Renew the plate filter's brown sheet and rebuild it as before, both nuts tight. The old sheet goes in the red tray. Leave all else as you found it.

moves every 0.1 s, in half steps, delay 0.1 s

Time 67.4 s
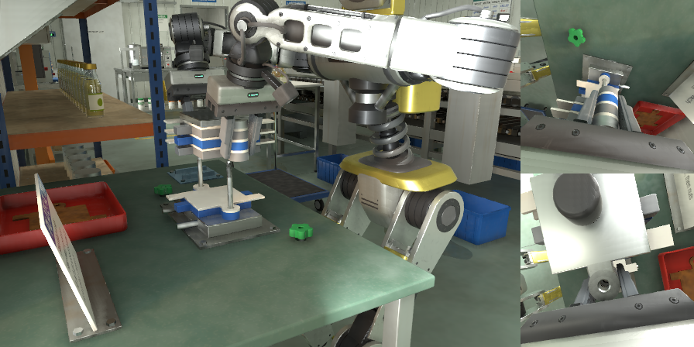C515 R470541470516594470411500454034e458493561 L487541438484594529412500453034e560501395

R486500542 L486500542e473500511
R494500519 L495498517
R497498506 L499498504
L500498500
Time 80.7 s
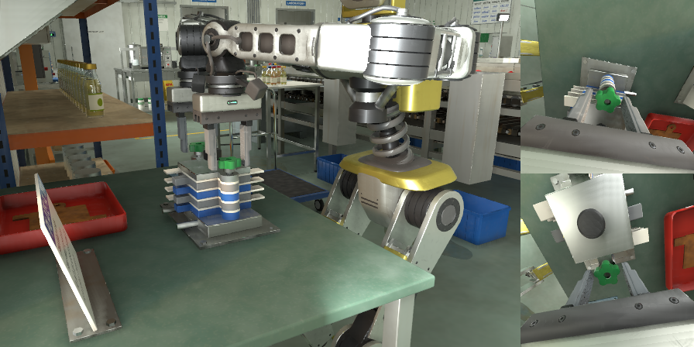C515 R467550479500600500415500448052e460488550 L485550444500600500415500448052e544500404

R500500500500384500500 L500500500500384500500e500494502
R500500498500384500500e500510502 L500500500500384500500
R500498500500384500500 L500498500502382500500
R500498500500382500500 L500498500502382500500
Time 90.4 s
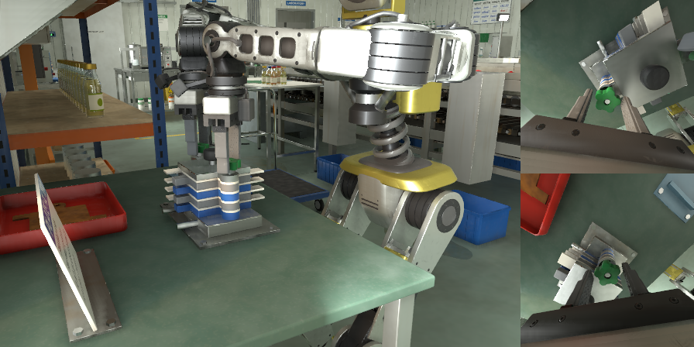C515 R466550479500600500526500597052e462481549 L485550444500600500526500597052e544502404

R500500500500404500500 L500500500500404500500
R500500500500386500500 L500500500500386500500
R500500502500384500500 L500500500500384500500
R500500502500384500500e497508504 L500500500500384500500e500494500
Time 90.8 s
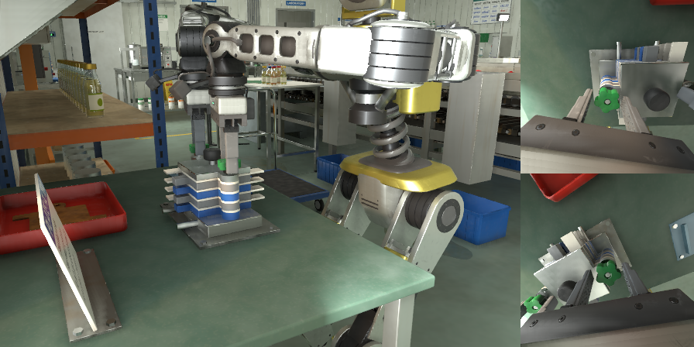C515 R467550479500600500467500594052e461483550 L485550444500600500467500594052e544501404

R500500500500384500500e495516503 L500500500500384500500
R500500498500384502500 L500500500500384500500
R498502500500384500500 L500500502500384500500
R500500500500384500500 L500500500500382500500
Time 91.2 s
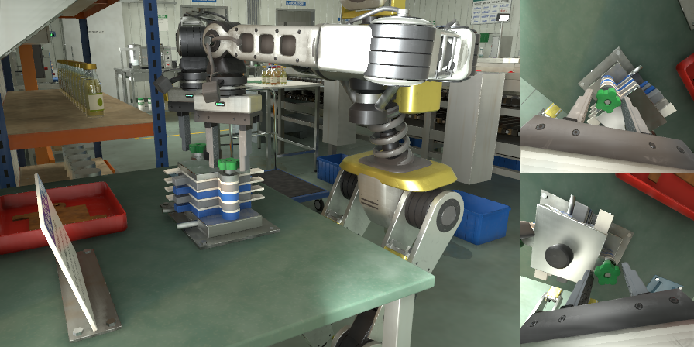C515 R467550479500600500406500534052e460486550 L485550444500600500406500534052e544500404

R500500500500384500500 L500500500500382500500e500496500
R500500500500382500500 L500500500500384500500
R500500500500382500500 L500500500500384500500e500494502
R500502502500384500500e500508502 L500502500502384500500
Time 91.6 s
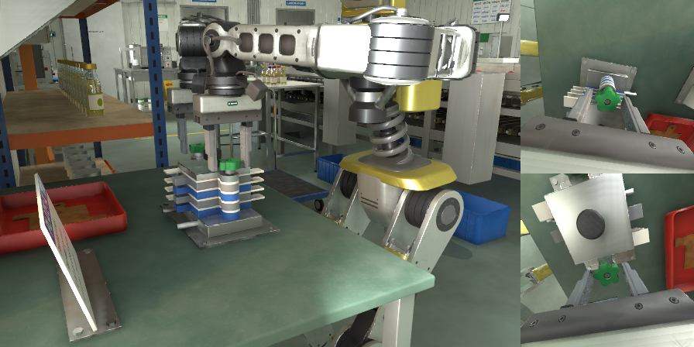C515 R467550479500600500415500448052e459489550 L485550444500600500415500448052e544500404

R500498500500384500500 L500498500502384500500
R500498500500384502500 L500498500500384500500
R500504500500384500500 L500502500500382500500
R498500500500384500500 L500500500500382500500
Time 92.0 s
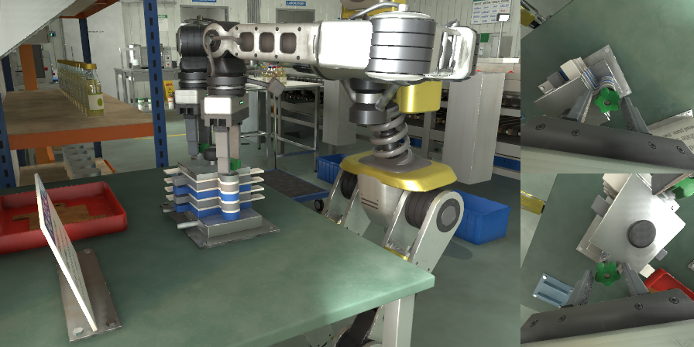C515 R467550479500600500487500401052e459491551 L485550444500600500487500401052e544499404

R500500500500382500500 L502500500500384500500
R500500500500382500500 L500500500500384500500e500496500
R500500500500384502500 L500500500502384500500
R500500500500384502500 L500500500502384500500e502496498
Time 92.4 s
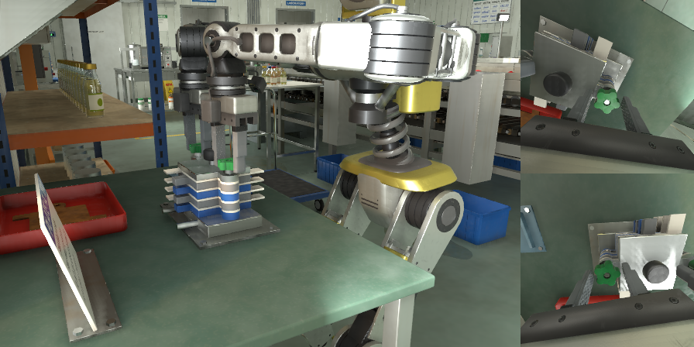C515 R466550479501600500570499428052e459493551 L485550444500600500569500428052e544499404

R500500500502392500500 L500502500500392500500
R500500500502434500500 L500500500500432500500
R500500500500476500500 L500500500500476500500
hold
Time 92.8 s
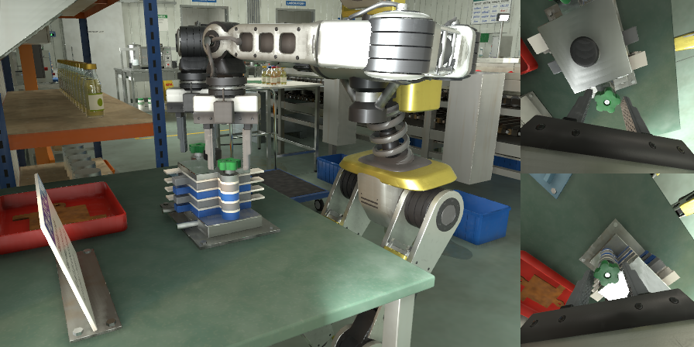C515 R466550479500600500600500492052e459494551 L485550444500600500600500493052e544498404

hold
R500500500500502500477 L500500500500502500477
R500500500500512500500 L500500500500510500500
R500500500500552500500 L500500500500552500500
